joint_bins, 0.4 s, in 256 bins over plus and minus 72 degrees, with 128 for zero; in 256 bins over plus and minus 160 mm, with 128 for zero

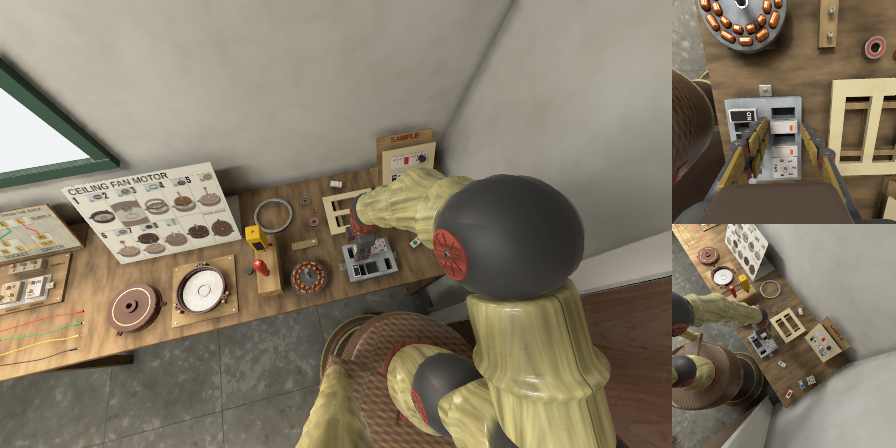R joints -39 -9 63 99 0 27 -85, 342 249 67, 0 0 -100, 83 56 0, 53. Torso joints 243. Camera 32 217 911, 39 15 -91, 35 -94 0

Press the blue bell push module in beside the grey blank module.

143 122 122 131 128 137 139 118 128
